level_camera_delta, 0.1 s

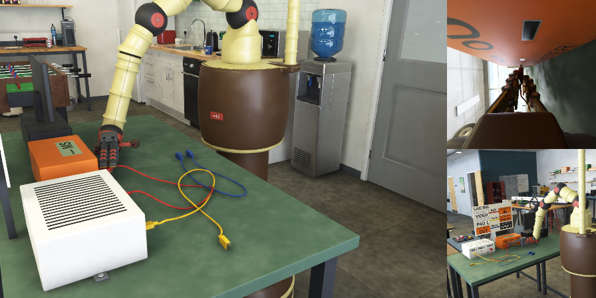R -321 411 1002, 24 4 -97, -3 100 3, 11. Base. Camera 457, 0 33 94, 100 -1 0

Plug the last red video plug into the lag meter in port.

R496500498500500500489 B500500500
